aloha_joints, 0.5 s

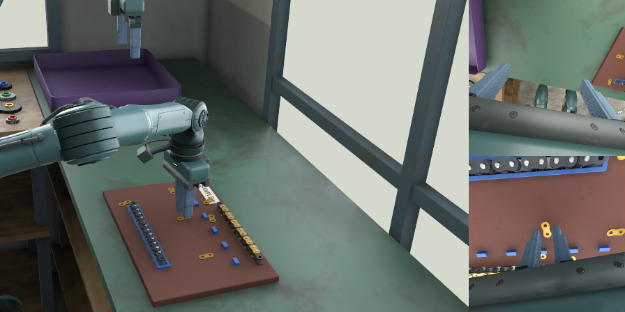R joints 119 32 -124 86 -64 76 33, 520 -197 39, 0 0 -100, -16 99 0, 19. L joints 140 23 -127 64 -45 100 -150, 507 202 266, 0 0 -100, 0 -100 0, 110. Torso joints 266. Base. Camera 127 -1281 727, 38 82 -44, 92 -39 7
[2.446, 0.401, -2.218, 1.118, -0.781, 1.748, -2.620, 1.00, 2.076, 0.565, -2.171, 1.493, -1.111, 1.324, 0.578, 0.17, 0.266, 0.000, 0.000, 0.000]

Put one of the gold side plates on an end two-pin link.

[2.445, 0.400, -2.218, 1.117, -0.781, 1.748, -2.621, 1.00, 2.053, 0.565, -2.178, 1.496, -1.127, 1.300, 0.582, 0.17, 0.266, 0.000, 0.000, 0.000]
